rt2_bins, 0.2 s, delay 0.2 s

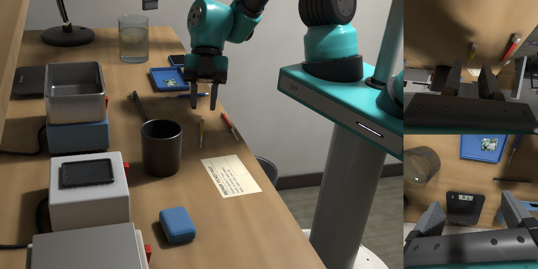R 598 -288 1062, 0 0 -100, 0 100 0, 94. L 586 -9 900, 33 46 -82, -82 58 0, 30. Camera 1110 751 1358, -49 -71 -50, -84 54 5

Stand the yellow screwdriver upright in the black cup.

0 128 128 128 128 128 128 0 128 128 125 130 128 128 173
